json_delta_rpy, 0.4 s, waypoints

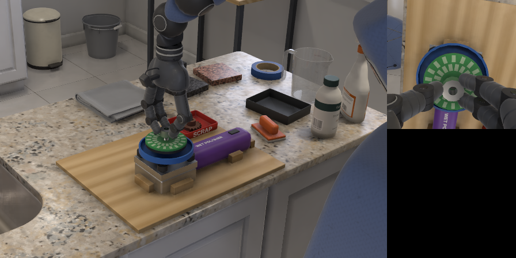R 660 18 1071, 0 0 -100, 100 5 0, 19, tips 0 -22 177, 15 19 178, -15 20 178. Base. Camera -369 880 1784, 65 -60 -47, -66 -75 4

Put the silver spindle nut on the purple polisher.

{"arm": {"position": {"x": 0.7, "y": 0.3, "z": -7.5}, "rotation": {"roll": 0.1, "pitch": 0.0, "yaw": 0.0}, "grip": 0.03, "thumb": {"thumb_x": 0.0, "thumb_y": 10.6, "thumb_z": -3.8}, "index": {"index_x": 0.0, "index_y": -8.7, "index_z": -3.0}, "middle": {"middle_x": 0.0, "middle_y": -7.6, "middle_z": -2.7}}}
